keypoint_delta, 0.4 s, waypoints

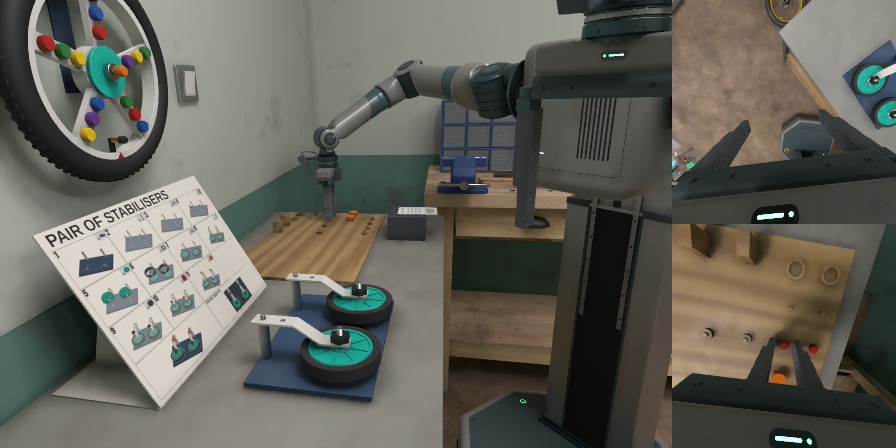R -38 415 1449, 0 100 0, 23 0 97, 32. L 243 137 403, 0 100 0, -72 0 70, 128. Base. Camera 442, -1 29 96, 100 4 0

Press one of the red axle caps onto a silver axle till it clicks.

R500503500500499500500499500 L500500500 B500500500
